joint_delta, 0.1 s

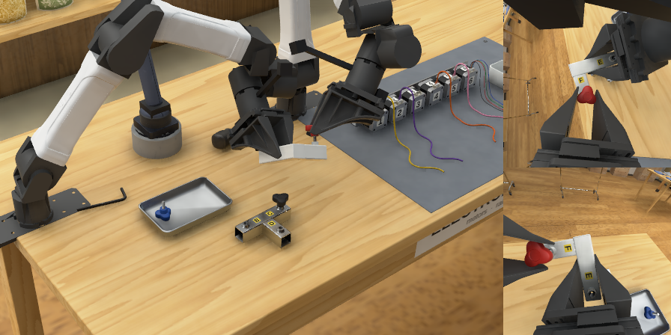R joints 76 39 77 77 152 -99, 324 62 145, 84 -31 -45, -15 -92 35, 25. L joints 7 -10 121 42 48 68, 330 121 173, 26 -71 -66, -67 36 -65, 29. Camera 1216 -700 986, -63 49 -60, 60 80 2

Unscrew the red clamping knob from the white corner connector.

R501500500500501499490 L488411642332478744497
